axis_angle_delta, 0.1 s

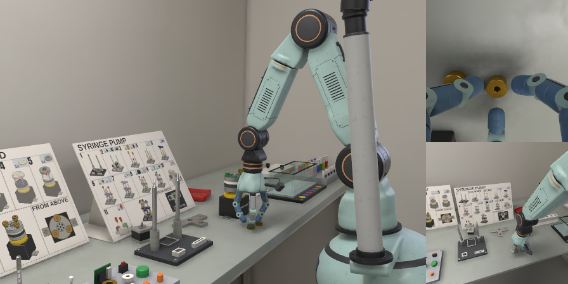R 299 -3 930, 0 0 -100, 50 86 0, 32, tips 0 -24 147, 21 12 147, -21 12 146. Base. Camera -259 1156 1340, 51 -85 -13, -86 -52 1

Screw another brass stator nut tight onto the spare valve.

position: 0.0 0.0 -1.3; rotation: -0.13 -0.98 -0.11 0.1; gripper: 3.2; index: 0.0 0.0 0.0; middle: 0.0 0.0 0.0
base: 0.0 0.0 0.0
